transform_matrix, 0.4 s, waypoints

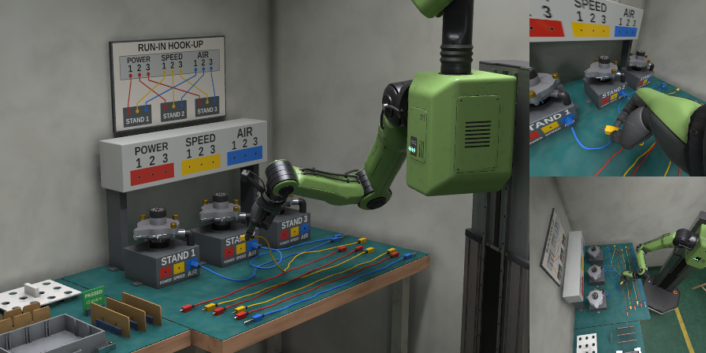R 380 -443 137, 41 -15 -90, -41 -91 -3, 0, tips 15 37 123, 16 58 125, 7 45 63, -11 43 55. Base. Camera 866 1560 733, -25 -95 -21, -97 26 -1
matrix: 0.815 -0.411 0.408 0.380 -0.382 -0.911 -0.155 -0.443 0.435 -0.030 -0.900 0.137; gripper: 0.000; thumb: 0.015 0.037 0.123; index: 0.016 0.058 0.125; middle: 0.007 0.045 0.063; ring: -0.011 0.043 0.055
base: 0.000 0.000 0.000

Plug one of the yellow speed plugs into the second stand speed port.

matrix: 0.811 -0.427 0.399 0.374 -0.392 -0.904 -0.172 -0.449 0.434 -0.017 -0.901 0.134; thumb: 0.018 0.062 0.112; index: 0.021 0.033 0.113
base: 0.000 0.000 -0.001
